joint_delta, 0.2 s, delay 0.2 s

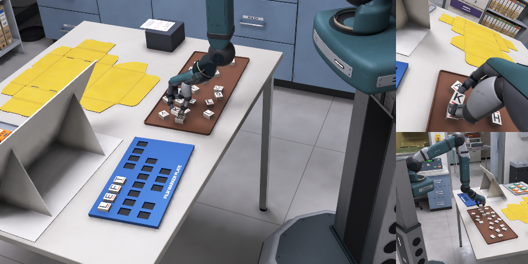R joints 31 62 119 -42 29, 491 -225 51, 26 19 -95, 59 -81 0, 12, tips 15 29 124, 15 66 125, 7 45 63. Torso joints 788. Base. Camera 689 1049 937, -16 -78 -61, -97 23 -5

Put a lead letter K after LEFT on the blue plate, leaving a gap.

R363515393594494488t501514496i502487496m500500500 B500500500
